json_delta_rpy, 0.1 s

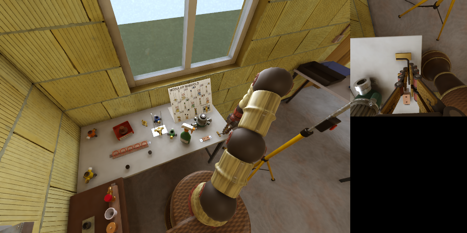R 398 -422 44, 1 16 -99, -100 2 0, 4. Base. Camera 47 154 946, 57 -23 -79, -38 -93 0

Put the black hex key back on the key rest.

{"arm": {"position": {"x": -0.3, "y": 0.8, "z": -1.1}, "grip": 0.00}}
